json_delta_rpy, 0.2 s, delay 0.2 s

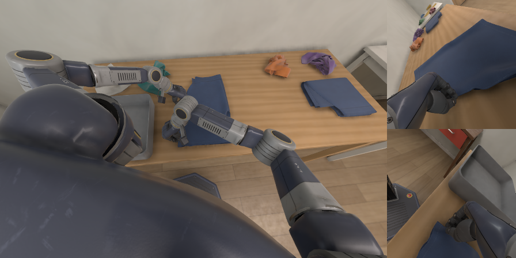R 261 220 832, 14 -20 -97, -55 80 -24, 0, tips 15 41 125, 21 51 126, 5 49 126, -13 47 122, -28 49 110. L 446 315 834, -2 10 -99, -64 77 9, 0, tips 13 -43 123, 22 -51 126, 4 -51 125, -13 -51 122, -28 -53 109. Base. Head 29 63. Camera 89 32 1421, 40 22 -89, 48 -88 0

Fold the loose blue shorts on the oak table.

{"right": {"position": {"x": -3.5, "y": 6.0, "z": 3.9}, "grip": 0.28, "thumb": {"thumb_x": 0.2, "thumb_y": -21.5, "thumb_z": 0.1}, "index": {"index_x": -0.3, "index_y": 19.1, "index_z": -1.9}, "middle": {"middle_x": 0.1, "middle_y": 16.9, "middle_z": -0.7}, "ring": {"ring_x": 0.0, "ring_y": 15.4, "ring_z": 0.3}, "little": {"little_x": 1.0, "little_y": 15.4, "little_z": 0.0}}}
